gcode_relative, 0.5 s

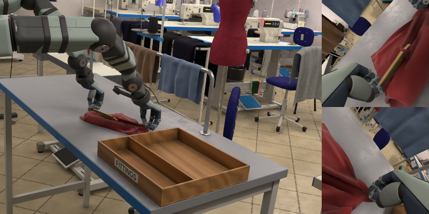R 655 -137 847, 0 0 -100, 100 8 0, 0, tips 14 37 102, 18 47 105, 3 46 105, -11 43 102. L 555 83 854, -14 -3 -99, -97 -18 15, 3, tips 13 -33 103, 17 -50 105, 3 -49 104, -10 -46 102. Base. Camera -175 -1245 1354, 59 75 -30, 80 -60 9

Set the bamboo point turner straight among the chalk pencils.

T1 G91 G1 X0.0 Y0.0 Z0.0 A0.0 B0.0 C0.0 S0.1
T2 G91 G1 X-4.3 Y10.4 Z0.7 A0.0 B0.0 C0.0 S0.0
